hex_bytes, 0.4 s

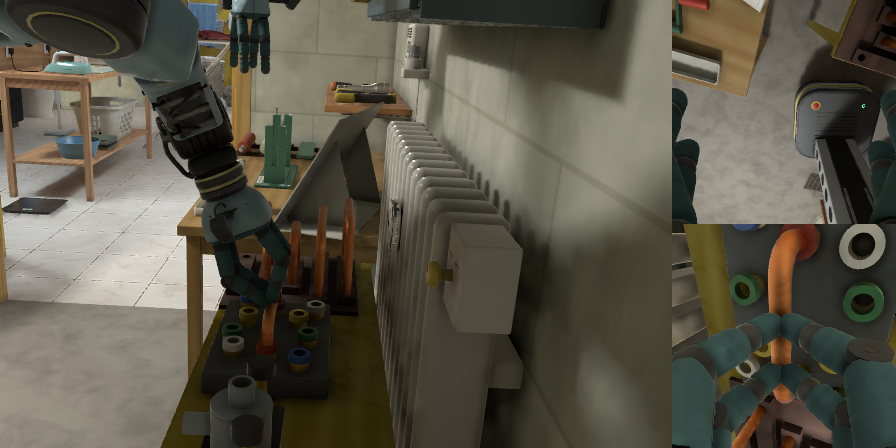R -70 327 762, 39 92 0, -92 39 0, 0, tips 19 -8 131, 19 4 131, -19 4 131, -19 -8 131. L -155 81 1227, 0 100 0, 28 0 -96, 112, tips 19 66 131, 19 -66 131, -19 -66 131, -19 66 131. Base. Camera 1119, 2 30 96, 100 -6 0

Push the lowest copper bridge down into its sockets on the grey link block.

80279F712800800800FFF8008008008007EC7F680080080080080B7F4810801808800800800000800800800800800800800800800800800800800800800
